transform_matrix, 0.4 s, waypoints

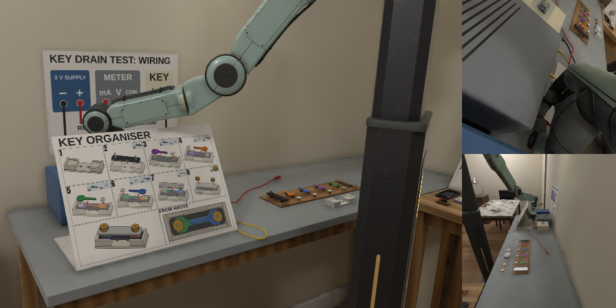R 527 176 839, 2 17 -99, -56 -81 -15, 0, tips 22 43 128, 25 66 131, 8 54 76, -13 51 67. Base. Camera -212 1064 1265, 43 -87 -23, -89 -45 3
matrix: 0.827 -0.562 0.024 0.527 -0.558 -0.813 0.168 0.176 -0.075 -0.152 -0.986 0.839; gripper: 0.000; thumb: 0.022 0.043 0.128; index: 0.025 0.066 0.131; middle: 0.008 0.054 0.076; ring: -0.013 0.051 0.067
base: 0.000 0.000 0.000

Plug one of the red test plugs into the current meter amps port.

matrix: 0.827 -0.562 0.024 0.534 -0.558 -0.813 0.167 0.173 -0.074 -0.151 -0.986 0.836; thumb: 0.026 0.065 0.115; index: 0.030 0.044 0.116; ring: -0.013 0.051 0.068
